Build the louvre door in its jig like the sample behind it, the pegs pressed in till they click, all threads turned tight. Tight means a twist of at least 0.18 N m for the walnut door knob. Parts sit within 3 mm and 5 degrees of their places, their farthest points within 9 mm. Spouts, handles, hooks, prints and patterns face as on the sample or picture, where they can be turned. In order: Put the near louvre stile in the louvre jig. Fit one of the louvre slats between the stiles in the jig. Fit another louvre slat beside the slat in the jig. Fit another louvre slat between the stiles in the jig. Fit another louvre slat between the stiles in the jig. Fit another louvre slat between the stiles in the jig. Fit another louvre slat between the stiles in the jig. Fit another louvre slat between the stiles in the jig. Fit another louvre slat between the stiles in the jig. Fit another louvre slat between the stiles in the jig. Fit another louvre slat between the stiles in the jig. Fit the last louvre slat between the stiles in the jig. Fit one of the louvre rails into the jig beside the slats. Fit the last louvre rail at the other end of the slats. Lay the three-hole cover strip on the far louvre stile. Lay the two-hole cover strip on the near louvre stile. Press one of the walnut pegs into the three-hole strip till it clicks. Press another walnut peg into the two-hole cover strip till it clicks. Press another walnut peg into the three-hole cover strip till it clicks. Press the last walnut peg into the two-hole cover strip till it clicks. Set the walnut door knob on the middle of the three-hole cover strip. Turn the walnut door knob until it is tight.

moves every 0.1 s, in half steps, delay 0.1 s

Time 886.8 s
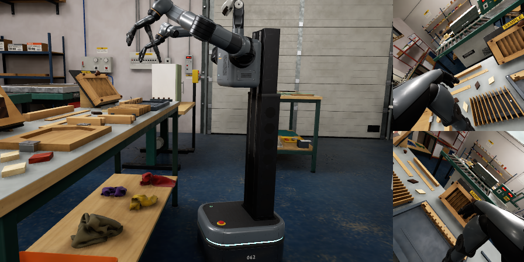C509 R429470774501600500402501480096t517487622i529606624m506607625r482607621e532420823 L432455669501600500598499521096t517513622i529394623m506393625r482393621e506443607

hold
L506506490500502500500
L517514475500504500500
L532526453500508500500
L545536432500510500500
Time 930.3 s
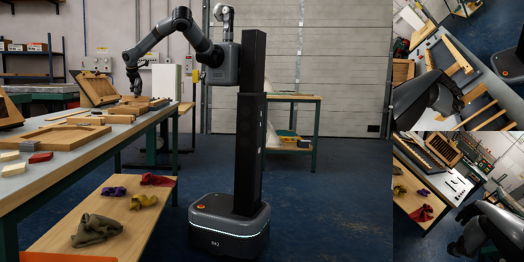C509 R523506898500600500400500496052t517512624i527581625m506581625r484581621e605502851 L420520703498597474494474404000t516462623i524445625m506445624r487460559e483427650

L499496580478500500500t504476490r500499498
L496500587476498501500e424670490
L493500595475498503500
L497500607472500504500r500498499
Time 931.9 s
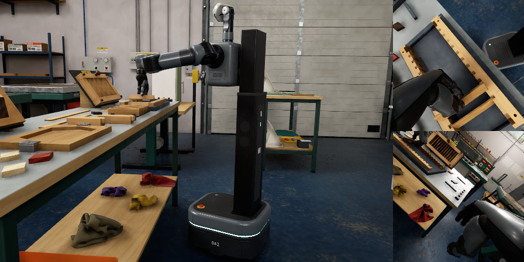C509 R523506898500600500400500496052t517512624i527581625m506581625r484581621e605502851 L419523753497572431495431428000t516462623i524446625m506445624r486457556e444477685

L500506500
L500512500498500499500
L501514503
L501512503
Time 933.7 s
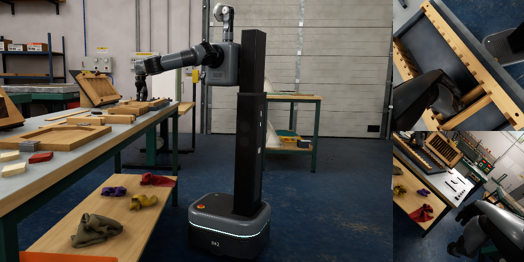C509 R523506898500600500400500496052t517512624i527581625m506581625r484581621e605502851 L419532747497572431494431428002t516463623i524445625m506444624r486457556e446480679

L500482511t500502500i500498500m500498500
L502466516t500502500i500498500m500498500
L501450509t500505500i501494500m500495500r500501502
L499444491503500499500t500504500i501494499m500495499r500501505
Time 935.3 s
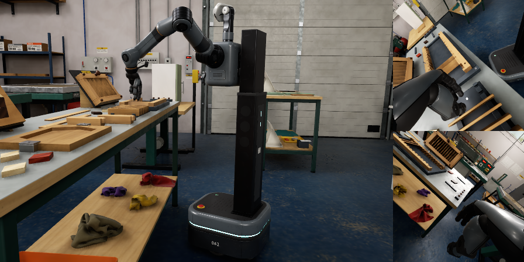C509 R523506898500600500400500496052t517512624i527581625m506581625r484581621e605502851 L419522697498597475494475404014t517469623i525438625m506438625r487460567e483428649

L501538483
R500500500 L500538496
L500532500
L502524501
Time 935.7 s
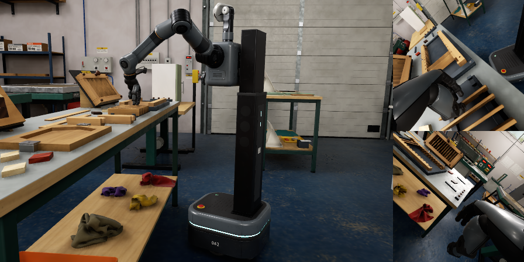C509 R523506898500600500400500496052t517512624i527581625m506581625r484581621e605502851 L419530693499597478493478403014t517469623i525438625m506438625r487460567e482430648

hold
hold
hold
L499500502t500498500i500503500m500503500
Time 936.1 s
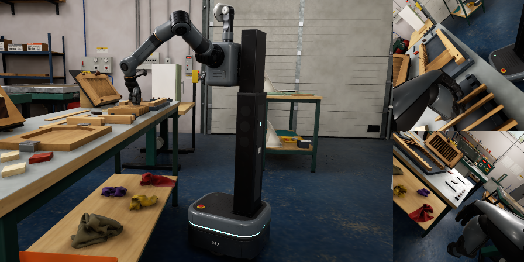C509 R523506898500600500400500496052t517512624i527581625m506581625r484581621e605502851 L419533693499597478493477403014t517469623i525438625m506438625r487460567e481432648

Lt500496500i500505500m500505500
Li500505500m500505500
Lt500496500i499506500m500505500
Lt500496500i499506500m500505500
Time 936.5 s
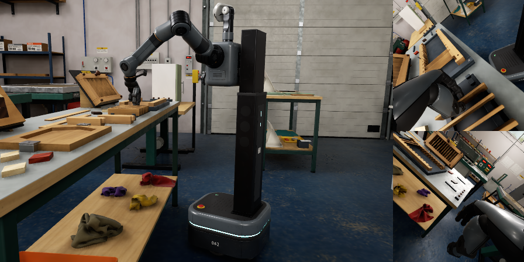C509 R523506898500600500400500496052t517512624i527581625m506581625r484581621e605502851 L419533693499597477493477403007t517466623i524442625m506443625r487460567e481432648

Lt500501500i499506500m500505500
Lt500495499i500503499m500502499
Lt502485495i500506497m500506496r500500498
Lt503474490i499509495m500509494r500500497
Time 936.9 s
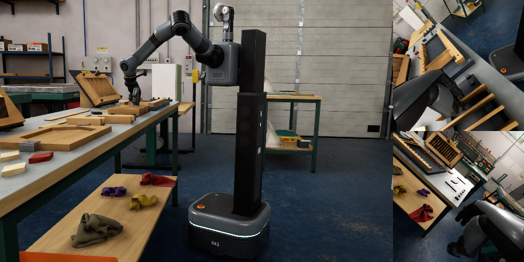C509 R523506898500600500400500496052t517512624i527581625m506581625r484581621e605502851 L419533694499597477493477403004t517467624i524447625m506446625r487460567e481432648

Lt503474489i499512494m500510494
L500498500t503475489i499513494m500512494r500500497
L500486500r500500497
L500472500
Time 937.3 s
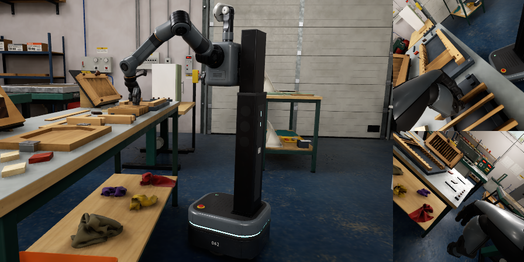C509 R523506898500600500400500496052t517512624i527581625m506581625r484581621e605502851 L419532693499597478493478403000t516463623i524446624m506446624r487460563e481432648

L502454501t504476490r500500497
L501446503
L501448520496500500500
L501460544491500501500i499514494r500499497
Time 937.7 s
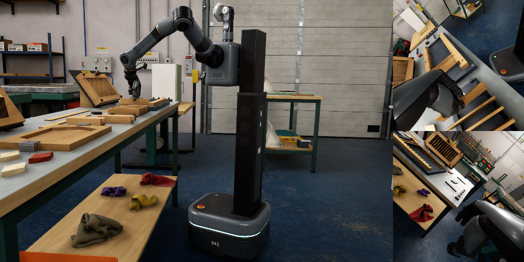C509 R523506898500600500400500496052t517512624i527581625m506581625r484581621e605502851 L419522694498597477493477403000t517462623i524446624m506446624r487460560e484427649

L501478572483500499500
L500494593478500500500
L500500600478500502500
L498500599478498502500r500499499e416664504
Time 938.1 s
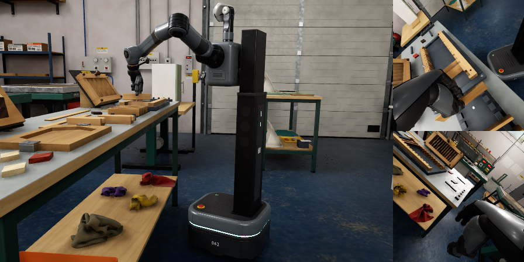C509 R523506898500600500400500496052t517512624i527581625m506581625r484581621e605502851 L420518710499593464492464407000t517462623i524446625m506446624r487459557e479435648

L497500602477498503500
L500500610477500503500
L502502611476500501500e413576596
L503502609475500503500e419550612
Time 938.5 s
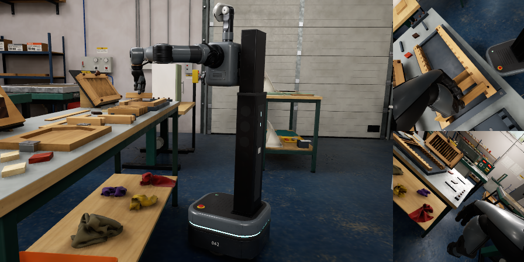C509 R523506898500600500400500496052t517512624i527581625m506581625r484581621e605502851 L419518732498586449494449414000t517462623i524446625m506446624r486458556e460466655

L502504600477500503500
L502506590480500501500
L503514572485500500500
L500522556488502502500
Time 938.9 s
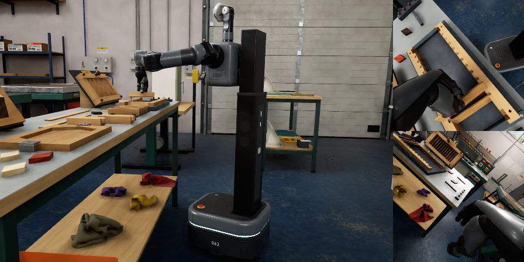C509 R523506898500600500400500496052t517512624i527581625m506581625r484581621e605502851 L419519751498577436494436423000t517462623i524446625m506446624r486458556e445475680

L502522538493502501500
L502516522496500500500e493498527
L500508511e495490511
hold
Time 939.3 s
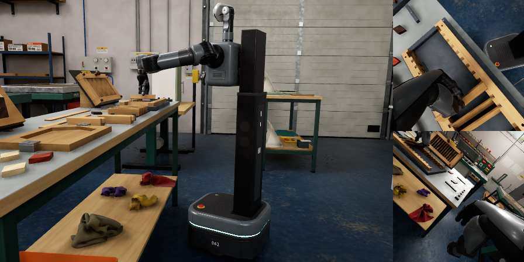C509 R523506898500600500400500496052t517512624i527581625m506581625r484581621e605502851 L420523760497572430494430428000t517462623i524446625m506446624r486458556e442477691

hold
hold
L500504500499504502500
L502510501497508501500
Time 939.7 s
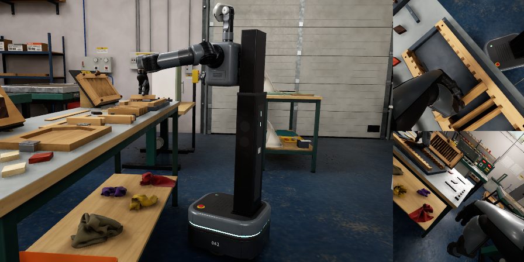C509 R523506898500600500400500496052t517512624i527581625m506581625r484581621e605502851 L420523760497572431494431428000t517462623i524446625m506446624r486458556e442477691

L502512501
L500512500
L500512496
L499512491
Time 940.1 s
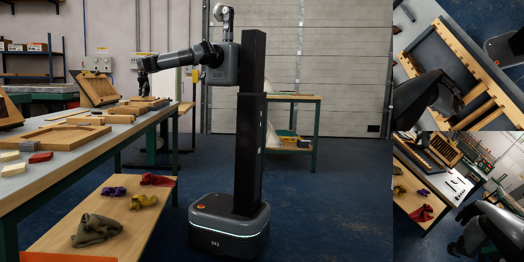C509 R523506898500600500400500496052t517512624i527581625m506581625r484581621e605502851 L420526760494571430492430429000t517462623i524446625m506446625r486458556e442477692

L499516482
L500522474
L499526471
L497524475
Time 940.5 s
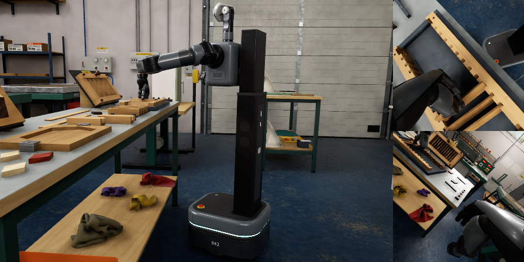C509 R523506898500600500400500496052t517512624i527581625m506581625r484581621e605502851 L419530756494571430492430429000t517462623i524445625m506446625r486458556e443478688

L498514484
hold
hold
hold
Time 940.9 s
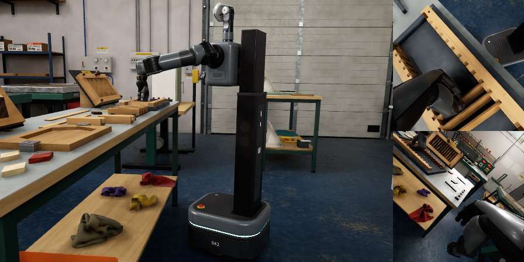C509 R523506898500600500400500496052t517512624i527581625m506581625r484581621e605502851 L419532753494571430492430429000t517462623i524445625m506446625r486458556e444479685

hold
hold
L500500500t502488496i499507498m500507497
Lt501500500i500501500m500501500
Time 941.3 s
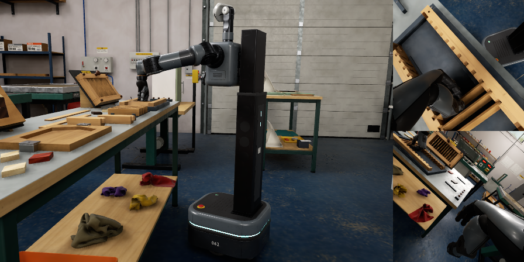C509 R523506898500600500400500496052t517512624i527581625m506581625r484581621e605502851 L419532753494571430492430429000t517462623i524445625m506446625r486458556e444479685

L502498501t500501500i500499500m500499500
L501496503t500501500i500498500m500498500
L502482512t500501499i500498499m500498499
L501466518t500502499i500498499m500497499
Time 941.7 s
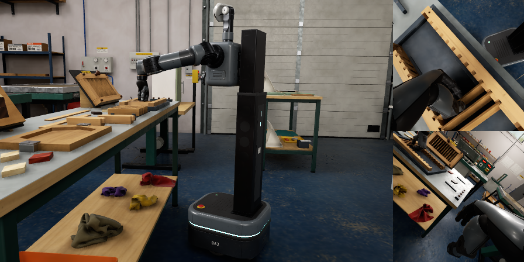C509 R523506898500600500400500496052t517512624i527581625m506581625r484581621e605502851 L419532754494571430492430429005t517464623i524443625m506443625r486458556e444479686

L501450509t500505500i501495499m500494499r500501504
L500444489502500501500t500503501m500495500r500502506
L500456457511500500500t500502501r500502508
L500476426518500499500
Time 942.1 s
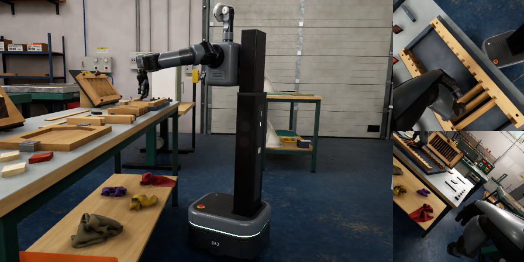C509 R523506898500600500400500496052t517512624i527581625m506581625r484581621e605502851 L419521754494572431492431428014t517468623i525438624m506438624r487459561e443476686

L499492402520498498500r500500504
L499502392523498497500m500501500
L498504389525498497500r500500502e580434384
L498504389525500497500e591406399
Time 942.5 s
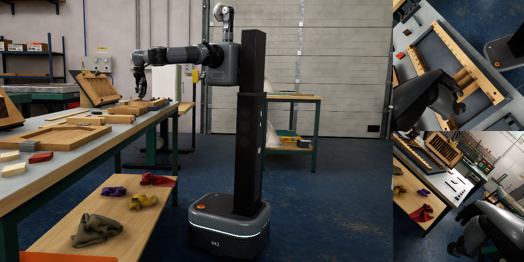C509 R523506898500600500400500496052t517512624i527581625m506581625r484581621e605502851 L419520733496583445492444417014t517468623i525438624m506438624r487460566e453469664

L500504390525500497500
L500504390525498497500
L498502389522498498500
L497502393522498498500
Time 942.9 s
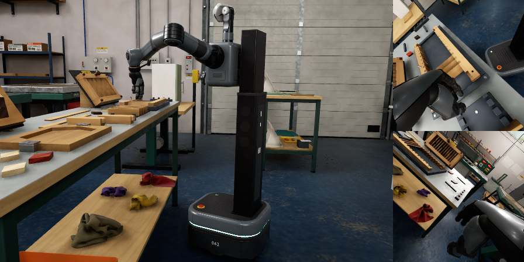C509 R523506898500600500400500496052t517512624i527581625m506581625r484581621e605503852 L419522710497592461492461408014t517468623i525437624m506438624r487460567e473445647

L496500401522498498500
L495504418520498499500
L498518441513500499500
L500530463507500499500
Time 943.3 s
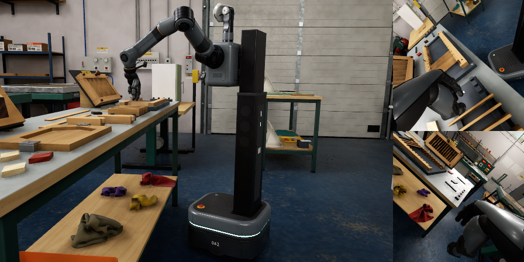C509 R523506898500600500400500496052t517512624i527581625m506581625r484581621e605503851 L419523691497597476493476403014t517468623i525437624m506438624r487460567e485428649

L501538483
L500540496
L500532500500500500500
L502522501
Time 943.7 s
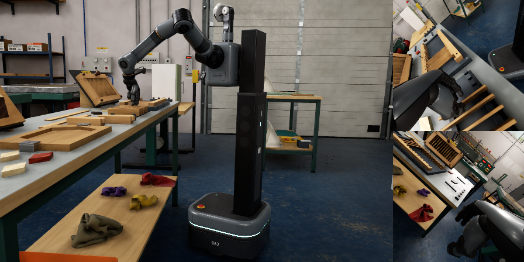C509 R523506898500600500400500496052t517512624i527581625m506581625r484581621e605503851 L419531687498597478493478403014t517468623i525437624m506438624r487460567e484430648

L502512501
hold
hold
hold
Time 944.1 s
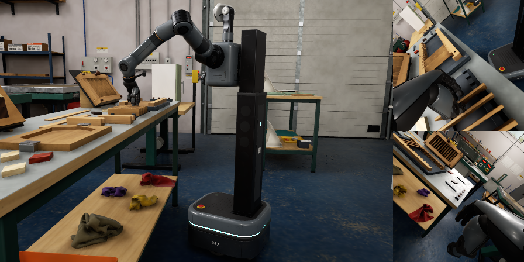C509 R523506898500600500400500496052t517512624i527581625m506581625r484581621e605503851 L419533687498597478493478403014t517468623i525437624m506438624r487460567e483432647

hold
Lt500495500i500503500m500505500
hold
Lm500505500
Lt500501500i500503500m500505500
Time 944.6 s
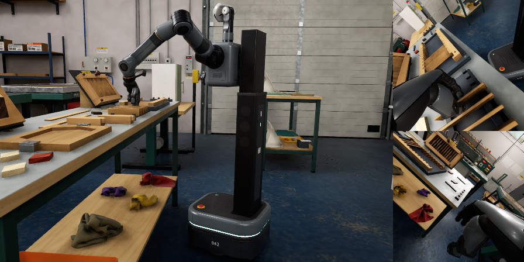C509 R523506898500600500400500496052t517512624i527581625m506581625r484581621e605503851 L419533687498597478493478403008t517465624i525439624m506442625r487460567e483432647

Lt500501500i500503501m500505500
Li500503501m500501500
Li500504500m500499500
Li499506500
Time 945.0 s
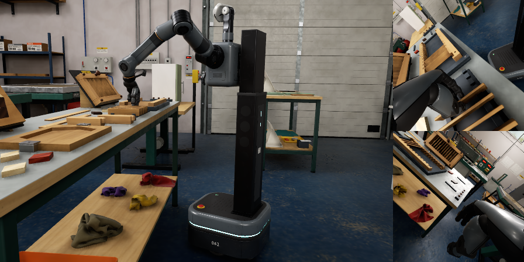C509 R523506898500600500400500496052t517512624i527581625m506581625r484581621e605503851 L419533687498597478493478403006t517467624i524442625m506446625r487460567e483432647

Lt501490497i500505498m500506498r500500499
Lt502480493i499508496m500511495r500500497
Lt503473489i499511494m500514493
Lr500500497
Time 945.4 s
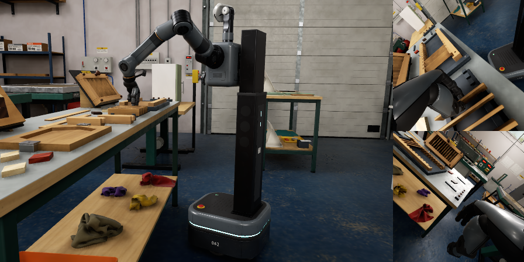C509 R523506898500600500400500496052t517512624i527581625m506581625r484581621e605503851 L419533687498597478493478403002t517464623i524446624m506446625r487460566e483432647

L499492497i499511495r500500497
L498480499t504476490r500500497
L500464500r500500497
L503448499
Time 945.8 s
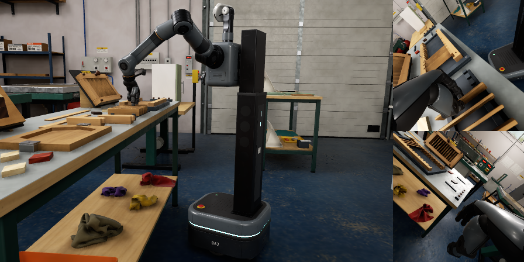C509 R523506898500600500400500496052t517512624i527581625m506581625r484581621e605503851 L419531687498598478493478403000t516463623i524446624m506446625r487460562e483431648

L502444512498500499500r500500497
L501452533494500500500
L502468559487500501500
L502486585482500501500i499512495r500499499
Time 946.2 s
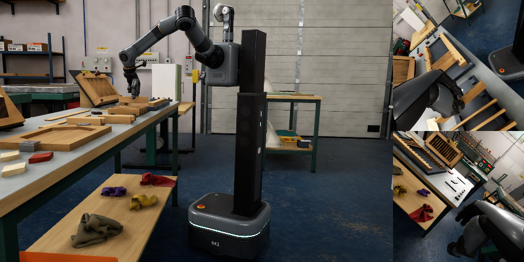C509 R523506898500600500400500496052t517512624i527581625m506581625r484581621e605503851 L419521689498597477493477403000t517463623i524446624m506446624r487460559e486426649

L501500602481502499500
L502502605480502501500
L500502604481500503500r500499499
L500500606481498503500e411644528
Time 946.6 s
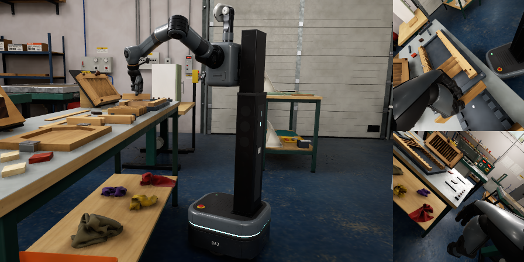C509 R523506898500600500400500496052t517512624i527581625m506581625r484581621e605503851 L419518710498593462492462408000t517463623i524445624m506446624r487459558e476440647

L501500608480498502500e408620560
L502500611480500502500
L504502610480502502500
L503500609480500502500
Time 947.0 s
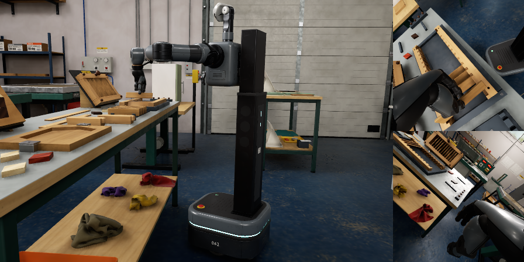C509 R523506898500600500400500496052t517512624i527581625m506581625r484581621e605502851 L419518733497586449493449414000t517463623i524445624m506446624r487458557e457467658

L503504603480500502500
L504508595482502501500
L503512581484502502500
L503518566488500502500e481506579
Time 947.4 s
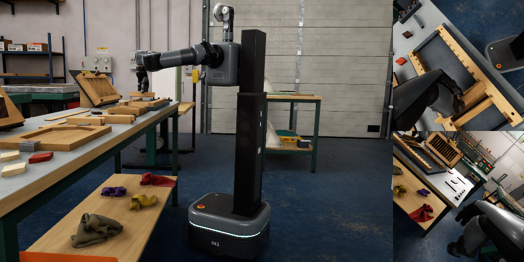C509 R523506898500600500400500496052t517512624i527581625m506581625r484581621e605502851 L420519755496577436493436424000t517463623i524445624m506446624r487458557e444476683

L502522546493500501500e488494551
L501518529496502500500e491486531
L500510515
L500504506500500500500
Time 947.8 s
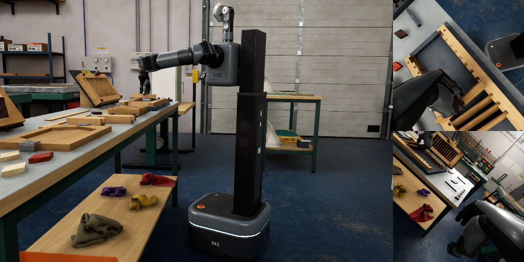C509 R523506898500600500400500496052t517512624i527581625m506581625r484581621e605502851 L420523766495572430493430429000t517463623i524445624m506446624r487458557e441475696

hold
hold
L501502498500504500500
L502504501499506497500t503478491m500513493r500499500
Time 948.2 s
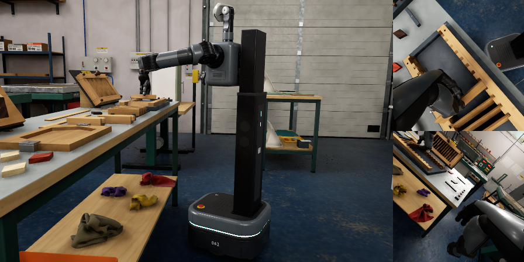C509 R523506898500600500400500496052t517512624i527581625m506581625r484581621e605502851 L420523767495571430493430429000t517463623i524445624m506446624r487458557e440475697

L502506501498506495500
L502506501497508497500
L502508501
L500510500
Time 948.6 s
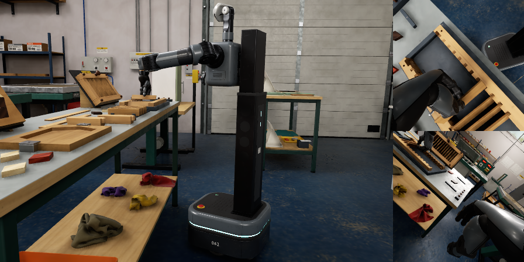C509 R523506898500600500400500496052t517512624i527581625m506581625r484581621e605502851 L420524767493571429488429430000t517463623i524445624m506447624r486457557e440476698

L500512496
L499512491
L499518482
L497522475
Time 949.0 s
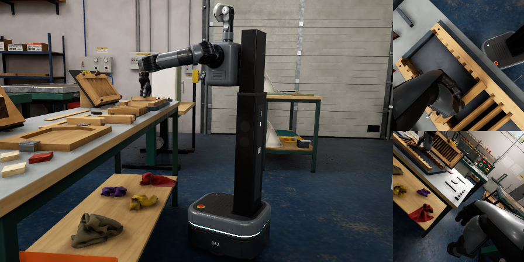C509 R523506898500600500400500496052t517512624i527581625m506581625r484581621e605502851 L420527766493570429488429431000t517463623i524445624m506447624r486457557e441477698

L499524471
L498522473
L500514485
hold
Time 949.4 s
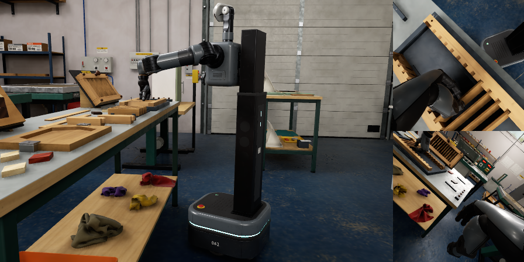C509 R523506898500600500400500496052t517512624i527581625m506581625r484581621e605502851 L420532760493570429488429430000t517463623i524445624m506447624r486457557e442478693

L500500500
Lm500514492
Lt502483493i499509496m500511494
Lt501494498i500503499m500504498
L500498500t500501500i500499500m500499500
Lt500501500i500499500
L501494503t500502500i500498500m500498500
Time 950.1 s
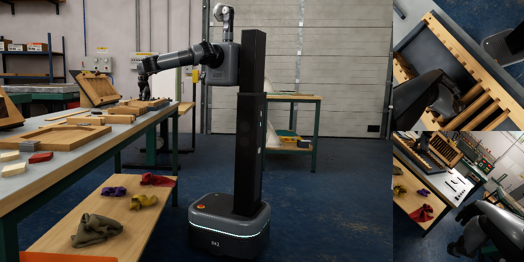C509 R523506898500600500400500496052t517512624i527581625m506581625r484581621e605502851 L420532760493570429488429431003t517464623i524444625m506445625r486457557e442478692

L502480512t500502500i500498500m500498500
L501466518t500504500i500495500m500494500r500501501
L501450509t500503500i500495500m500493499r500501505
L502444490503500499500i500496500m500495499
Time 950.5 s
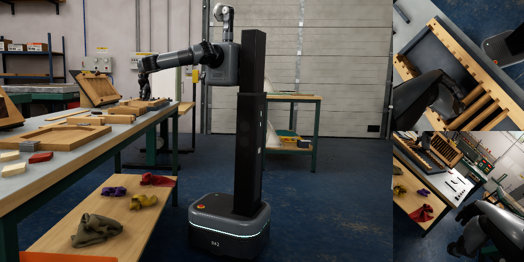C509 R523506898500600500400500496052t517512624i527581625m506581625r484581621e605502851 L420527762493570429488429431010t517467623i525440625m506441625r487458557e441477694

L500456457509498499500i500499500m500498500r500501505
L499478424515498500500r500501505
L497494402520498499500r500501505
L497500393520496498500t500500501e552460379
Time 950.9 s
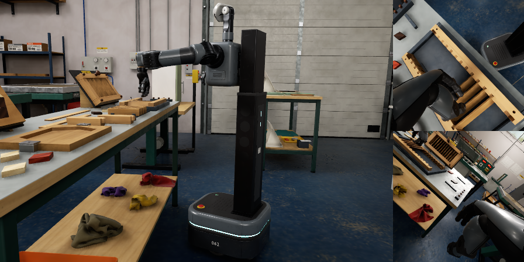C509 R523506898500600500400500496052t517512624i527581625m506581625r484581621e605502851 L420520752493576436488435425014t517468623i525438625m506437625r487459564e443473683

L496502388520496498500e567448380
L498502389520498498500
L498502389520498498500
L496502388520496498500
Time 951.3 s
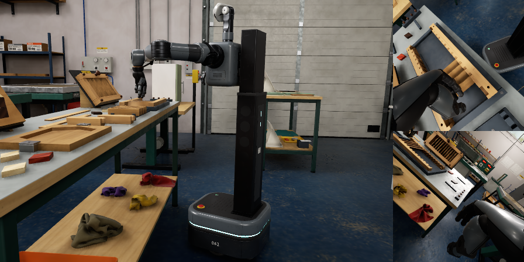C509 R523506898500600500400500496052t517512624i527581625m506581625r484581621e605502851 L420520728495586449489448415014t517468624i525438625m506437625r487459566e457463658

L496504388520496498500
L496504388522498498500
L496502388522498500500
L496500390520496499500
